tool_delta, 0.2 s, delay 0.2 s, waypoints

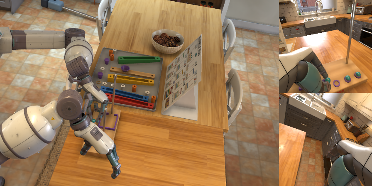R -12 1058 832, 0 100 0, 85 0 -52, 119, tips 21 -14 152, 30 130 154, 6 130 155. L -59 1264 1244, -6 91 -42, -99 0 16, 3, tips 21 -41 153, 24 -74 156, 9 -55 84. Base. Camera 1345, 8 65 75, 99 -12 0

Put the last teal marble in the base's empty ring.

R500500500500500499500t500500500 L508500512499500500497t501495499i500505499m500500500 B500500500
